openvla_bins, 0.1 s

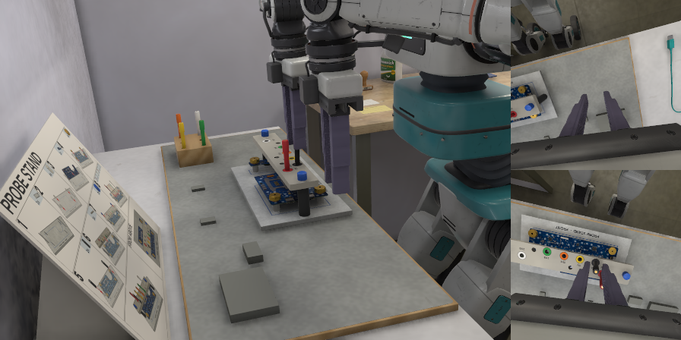R 82 -59 1031, 9 93 35, 28 31 -91, 25. L 121 14 774, 9 93 35, 11 34 -93, 34. Base. Camera 461, -9 -93 -35

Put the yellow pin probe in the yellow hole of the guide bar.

128 123 126 128 128 128 50 128 128 128 128 128 128 68 128 128 128
